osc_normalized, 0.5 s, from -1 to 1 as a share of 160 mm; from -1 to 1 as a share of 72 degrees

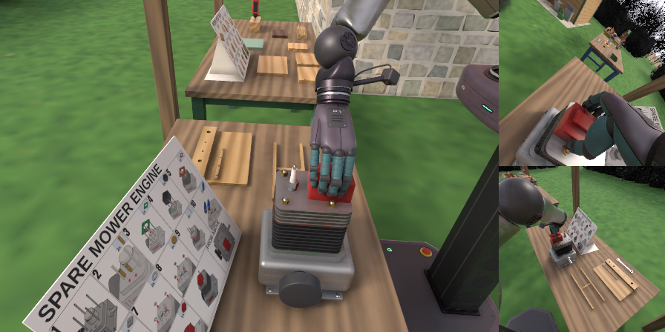R 513 283 247, 0 0 -100, -2 100 0, 57, tips 17 11 125, 21 84 125, 4 83 125, -13 82 121, -27 82 109. Base. Camera 653 784 628, 3 -81 -59, -100 -6 3

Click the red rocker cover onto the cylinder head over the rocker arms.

[0.009, 0.002, 0.055, 0.000, 0.000, 0.000, 0.12, 0.012, -0.002, 0.000, 0.000, 0.000, 0.000, 0.003, 0.007, 0.004, 0.000, 0.000, 0.000, -0.001, -0.014, -0.002, 0.000, 0.000, 0.000]
